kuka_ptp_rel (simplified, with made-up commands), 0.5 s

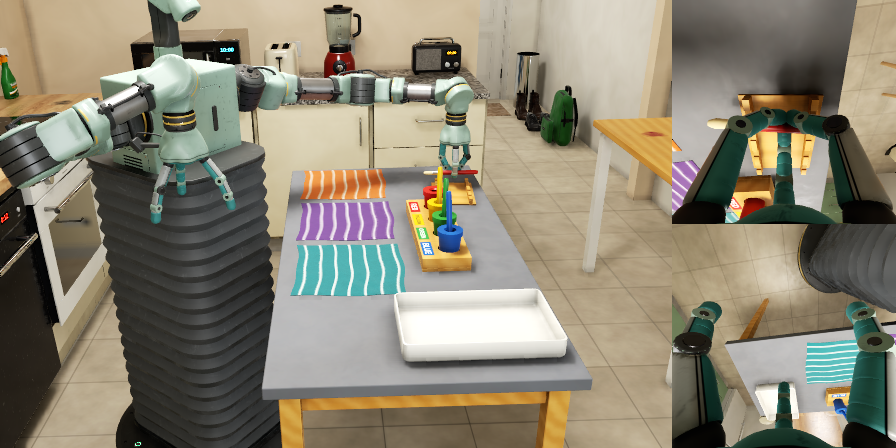R joints 102 56 -73 131 -116 133 120, 342 -248 252, 0 0 -100, 0 100 0, 142, tips 0 -82 147, 71 41 147, -71 41 147. L joints 61 71 -55 50 -136 108 4, 419 695 47, 0 0 -100, 47 88 0, 7, tips 0 10 144, 7 -1 144, -15 -8 146. Torso joints 387. Base. Camera 1314 -1033 739, -56 72 -41, 80 60 -3

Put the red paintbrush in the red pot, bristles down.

L: PTP_REL {A1 2.04, A2 5.51, A3 3.04, A4 8.59, A5 5.37, A6 0.83, A7 -3.40}
L: GRIP(0.0)
L: SET_index({index_x -0.5, index_y -1.1, index_z 0.1})
